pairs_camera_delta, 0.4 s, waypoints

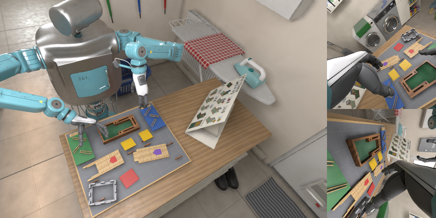R -330 143 869, 24 95 22, 84 -32 44, 96, tips 15 -12 123, 21 106 124, 4 106 125. L -123 -50 861, -27 47 84, -48 -82 30, 75, tips 15 -1 124, 21 -91 126, 4 -92 125. Base. Camera 1814, 12 -60 -79

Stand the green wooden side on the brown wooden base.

R: position x=-26 y=-4 z=+12 rotation rx=+4.8 ry=-12.1 rz=+10.1 thumb thumb_x=+0 thumb_y=+0 thumb_z=+0 index index_x=+0 index_y=+0 index_z=+0 | L: position x=-6 y=-2 z=-2 rotation rx=+0.7 ry=+1.1 rz=-0.1 grip=-35 thumb thumb_x=+0 thumb_y=-19 thumb_z=+0 index index_x=+0 index_y=+19 index_z=+0 middle middle_x=+0 middle_y=+20 middle_z=+0 | base forward=+0 left=+0 turn_left=+0.0
